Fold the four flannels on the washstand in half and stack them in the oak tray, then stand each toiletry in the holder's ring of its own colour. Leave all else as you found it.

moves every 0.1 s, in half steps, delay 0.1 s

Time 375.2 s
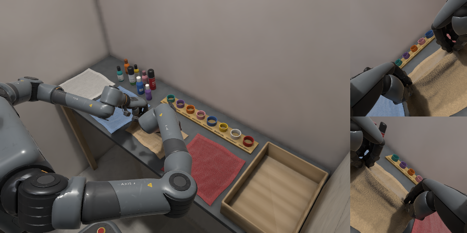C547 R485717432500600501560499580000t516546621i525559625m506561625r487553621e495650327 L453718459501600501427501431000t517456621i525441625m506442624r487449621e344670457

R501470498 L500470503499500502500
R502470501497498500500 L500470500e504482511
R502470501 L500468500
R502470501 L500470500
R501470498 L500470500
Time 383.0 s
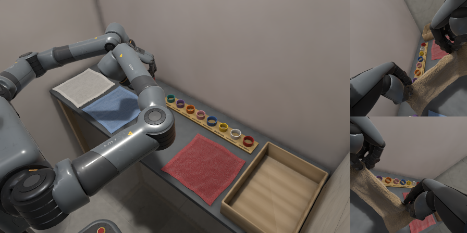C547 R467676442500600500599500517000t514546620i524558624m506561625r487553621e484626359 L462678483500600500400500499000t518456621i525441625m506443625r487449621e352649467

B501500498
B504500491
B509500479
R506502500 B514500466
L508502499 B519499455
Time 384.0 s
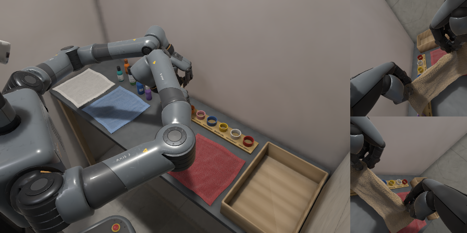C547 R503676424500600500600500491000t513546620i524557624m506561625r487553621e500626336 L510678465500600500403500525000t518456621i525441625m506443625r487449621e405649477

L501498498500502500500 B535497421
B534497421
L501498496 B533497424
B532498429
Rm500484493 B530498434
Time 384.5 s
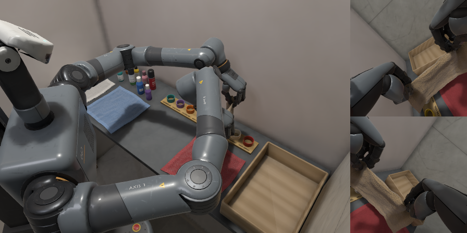C547 R538677392499600500593501462000t513547620i524556624m506561625r487553621e509626310 L556678429500600500415500553000t518456621i525441626m506444625r487450621e459649472

Rr500499500 B527498439
Rt509525484i499486492 L499500502 B524498446
R497500500 B520499456
R496498502i499486493 L496498502 B515499467
Rt509525484 B510499478
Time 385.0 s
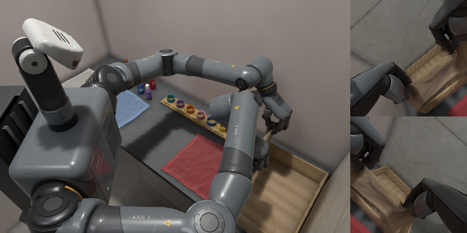C547 R556677365499600500583501444000t513552618i524549621m506561626r487553622e511626292 L581678397499600500428499569000t518456621i525441626m506444625r487450621e492649461

L495496506 B505499488
R496498505i499486492m500483492 L496496507
L496498505
L499498502500500500500
hold
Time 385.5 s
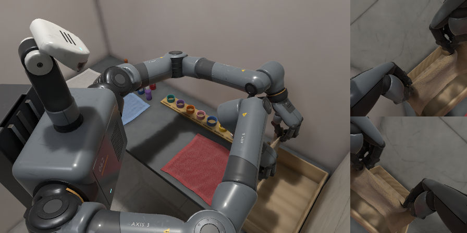C547 R558676361500600500581500442000t513552618i524548621m506561626r487553622e511626291 L584678394500600500430500571000t519456621i525441626m506444625r487450621e495649460

hold
hold
hold
hold
B500500500
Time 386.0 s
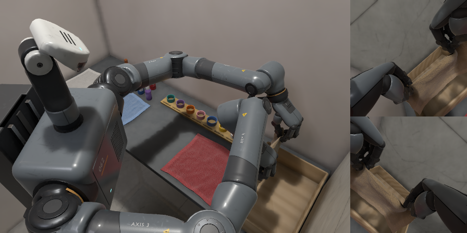C547 R558677361500600500581500442000t513552618i524548621m506561626r487553622e511626290 L584678393499600500430500571000t519456621i525441626m506444625r487450621e495649460

R500502497 L500502497
R498504496 L500504494
R498506493502500501500 L498504493502502501500
R497506492503502503500 L498506490503502503500
R495508490 L498508487
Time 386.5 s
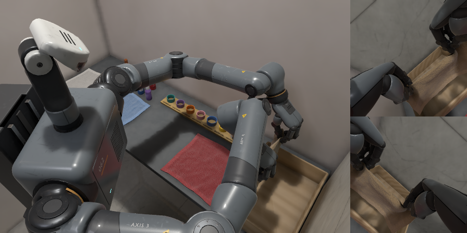C547 R558677360499600501581501441000t513552618i524548621m506561626r487553622e510626289 L584678392499600501430499572000t519456621i525441626m506444625r487450621e496649459

R496510489502500504500 L498510487503502503500
R496512489502500504500t509526484 L498512487
R496514489503502503500 L499512486502502504500
R498516490503502503500 L498516487502502504500
R499520492505500504500 L501518490505500504500
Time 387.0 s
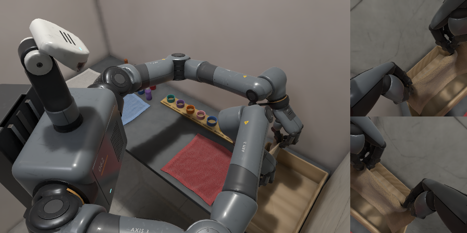C547 R557681357496600503580505440000t513552618i524548621m506561626r487553622e510628286 L583682389496600503431495572000t518456621i525441626m506444624r487450621e498650456

R500522494503500505500t509526483i499486492r500498499 L501522493505500504500
R500524497503500505500 L501522496505500504500
R501526498505500504500 L500526500
R501526498505500504500 L500526500502500504500
R500526497r500499500 L500528500503502505500
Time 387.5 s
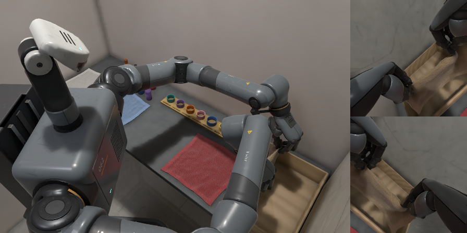C547 R557687357492599507580510441000t513552619i524548621m506562626r487552621e509632284 L583688388493600506431490572000t518456621i525441626m506444624r487450621e499652454

R500528497502500504500 L501528498505502504500
R501530498503500505500 L501528498505500504500
R501528498505500504500 L500528497505500504500
R500528500505500504500 L501526498503500503500
R500526497505500504500 L503526497502500504500
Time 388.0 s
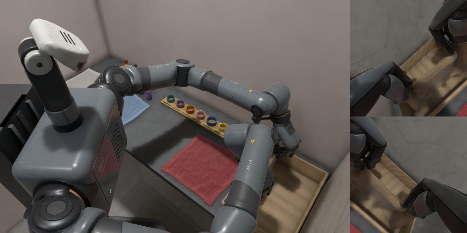C547 R557695356488599510579515441000t513552618i524548621m506562626r487552621e509636283 L583696387489599510432485572000t518456621i525441626m506444624r487450621e501654452

R504524495505500504500 L504524495503500505500
R508522491505500504500 L506522492505500504500
R512522489503500505500 L512522489505500504500
R513520488503500505500 L514522486505500504500
R514520486 L514520486505500504500
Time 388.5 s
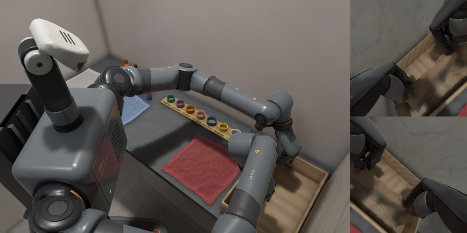C547 R559702354484598514579521442000t513552618i524548621m506561626r487552621e508639282 L586703385484598514433479571000t518456621i525441626m506444624r487450621e504656446

R514520486503500503500 L514518486
R514518486503500503500 L514516486502502504500
R516516487503500503500 L516516487
R516518485503500503500 L514518486503500503500
R514518486 L516516485
